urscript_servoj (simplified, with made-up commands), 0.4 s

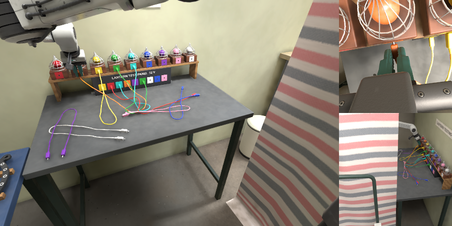R joints -68 77 100 69 -79 -49 -5, 914 273 975, 45 0 -89, 0 -100 0, 11. Torso joints 552. Base. Camera -33 187 1309, 76 -33 -56, -39 -92 1
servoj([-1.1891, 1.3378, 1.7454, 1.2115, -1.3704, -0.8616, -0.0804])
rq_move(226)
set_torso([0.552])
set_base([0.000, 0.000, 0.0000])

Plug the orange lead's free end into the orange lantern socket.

servoj([-1.1610, 1.3283, 1.7298, 1.1667, -1.3719, -0.8450, -0.0621])
rq_move(255)
set_base([0.000, 0.000, 0.0003])
